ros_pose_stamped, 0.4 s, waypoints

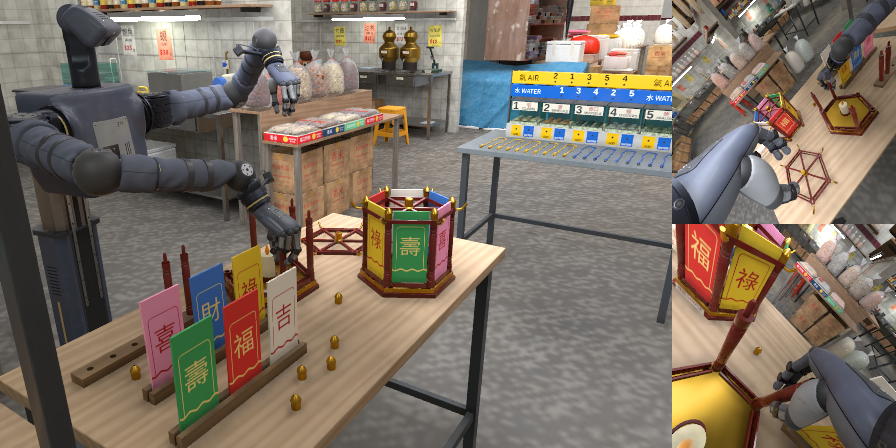R 647 -56 127, -1 -1 -100, 100 0 -1, 14, tips 15 25 125, 24 54 125, 6 55 126, -10 42 58, -22 41 52. L 447 338 413, 0 0 -100, -87 50 0, 40, tips 15 -19 125, 24 -75 126, 6 -74 125, -10 -40 66, -22 -39 59. Base. Camera 1222 -1136 652, -36 87 -34, 93 38 -1
right_pose: {position: {x: 0.6471, y: -0.0563, z: 0.1267}, orientation: {x: 0.707, y: 0.707, z: -0.009, w: 0.000}}
right_gripper: {position: 0.0140}
right_thumb: {thumb_x: 0.0149, thumb_y: 0.0254, thumb_z: 0.1247}
right_index: {index_x: 0.0235, index_y: 0.0538, index_z: 0.1252}
right_middle: {middle_x: 0.0060, middle_y: 0.0549, middle_z: 0.1257}
right_ring: {ring_x: -0.0100, ring_y: 0.0419, ring_z: 0.0576}
right_little: {little_x: -0.0216, little_y: 0.0410, little_z: 0.0525}
left_pose: {position: {x: 0.4469, y: 0.3377, z: 0.4127}, orientation: {x: 0.501, y: -0.865, z: 0.000, w: 0.002}}
left_gripper: {position: 0.0399}
left_thumb: {thumb_x: 0.0146, thumb_y: -0.0194, thumb_z: 0.1247}
left_index: {index_x: 0.0239, index_y: -0.0745, index_z: 0.1256}
left_middle: {middle_x: 0.0061, middle_y: -0.0741, middle_z: 0.1253}
left_ring: {ring_x: -0.0099, ring_y: -0.0400, ring_z: 0.0663}
left_little: {little_x: -0.0215, little_y: -0.0390, little_z: 0.0594}
base: {forward: 0.0000, left: 0.0000, turn_left: 0.000}

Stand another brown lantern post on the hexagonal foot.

right_pose: {position: {x: 0.6473, y: -0.0569, z: 0.1365}, orientation: {x: 0.707, y: 0.707, z: -0.010, w: 0.000}}
right_gripper: {position: 0.0401}
right_thumb: {thumb_x: 0.0148, thumb_y: 0.0170, thumb_z: 0.1247}
right_index: {index_x: 0.0235, index_y: 0.0724, index_z: 0.1251}
right_middle: {middle_x: 0.0060, middle_y: 0.0726, middle_z: 0.1253}
right_ring: {ring_x: -0.0100, ring_y: 0.0409, ring_z: 0.0616}
right_little: {little_x: -0.0216, little_y: 0.0410, little_z: 0.0550}
left_pose: {position: {x: 0.4479, y: 0.3376, z: 0.4125}, orientation: {x: 0.501, y: -0.865, z: 0.000, w: 0.002}}
left_thumb: {thumb_x: 0.0147, thumb_y: -0.0193, thumb_z: 0.1247}
left_index: {index_x: 0.0241, index_y: -0.0743, index_z: 0.1259}
left_middle: {middle_x: 0.0061, middle_y: -0.0743, middle_z: 0.1253}
left_ring: {ring_x: -0.0103, ring_y: -0.0402, ring_z: 0.0658}
left_little: {little_x: -0.0213, little_y: -0.0390, little_z: 0.0593}
base: {forward: -0.0001, left: 0.0000, turn_left: 0.000}
